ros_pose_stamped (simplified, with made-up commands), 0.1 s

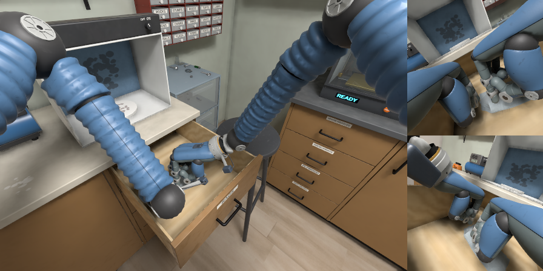R 553 91 703, -14 31 -94, 35 90 25, 0, tips 37 70 129, 32 77 199, 11 70 119, -18 64 107. L 537 172 695, 27 9 -96, -74 -61 -27, 0, tips 37 -70 129, 32 -77 199, 10 -70 120, -19 -64 107. Camera 105 -1 1324, 77 -2 -64, -2 -100 0
right_pose: {position: {x: 0.5527, y: 0.0910, z: 0.7031}, orientation: {x: -0.165, y: -0.971, z: -0.145, w: 0.098}}
right_gripper: {position: 0.0000}
right_thumb: {thumb_x: 0.0372, thumb_y: 0.0703, thumb_z: 0.1287}
right_index: {index_x: 0.0316, index_y: 0.0773, index_z: 0.1986}
right_middle: {middle_x: 0.0110, middle_y: 0.0705, middle_z: 0.1194}
right_ring: {ring_x: -0.0183, ring_y: 0.0644, ring_z: 0.1065}
left_pose: {position: {x: 0.5367, y: 0.1718, z: 0.6946}, orientation: {x: -0.892, y: 0.428, z: -0.102, w: 0.101}}
left_gripper: {position: 0.0000}
left_thumb: {thumb_x: 0.0372, thumb_y: -0.0704, thumb_z: 0.1287}
left_index: {index_x: 0.0315, index_y: -0.0775, index_z: 0.1986}
left_middle: {middle_x: 0.0102, middle_y: -0.0702, middle_z: 0.1198}
left_ring: {ring_x: -0.0187, ring_y: -0.0645, ring_z: 0.1069}

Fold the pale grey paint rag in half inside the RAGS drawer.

right_pose: {position: {x: 0.5523, y: 0.0907, z: 0.7018}, orientation: {x: -0.164, y: -0.971, z: -0.145, w: 0.099}}
right_thumb: {thumb_x: 0.0376, thumb_y: 0.0699, thumb_z: 0.1288}
right_index: {index_x: 0.0313, index_y: 0.0770, index_z: 0.1991}
right_middle: {middle_x: 0.0111, middle_y: 0.0704, middle_z: 0.1193}
right_ring: {ring_x: -0.0183, ring_y: 0.0641, ring_z: 0.1069}
left_pose: {position: {x: 0.5372, y: 0.1720, z: 0.6933}, orientation: {x: -0.892, y: 0.428, z: -0.103, w: 0.102}}
left_thumb: {thumb_x: 0.0374, thumb_y: -0.0712, thumb_z: 0.1281}
left_index: {index_x: 0.0318, index_y: -0.0760, index_z: 0.1982}
left_middle: {middle_x: 0.0106, middle_y: -0.0700, middle_z: 0.1200}
left_ring: {ring_x: -0.0183, ring_y: -0.0645, ring_z: 0.1067}
